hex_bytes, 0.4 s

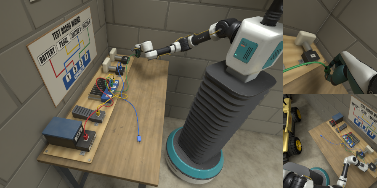R 3 667 1195, -8 95 30, -36 -31 88, 8, tips 15 30 124, 16 60 125, 7 44 65, -10 42 57, -22 41 52. Base. Camera 782, 4 68 73, 100 -6 0

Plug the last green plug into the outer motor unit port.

8748CF92884BB25AEEFFF800800800800800800800800800800800800800800800800800800
